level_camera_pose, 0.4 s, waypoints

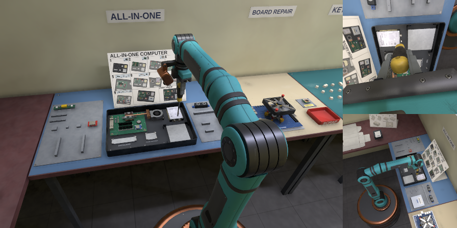R 62 587 861, 0 100 0, 38 0 -93, 31. Camera 786, 2 65 76, 100 -3 0
R516647465500600500538500407031

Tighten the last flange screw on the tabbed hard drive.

R517647466500600500593500464021
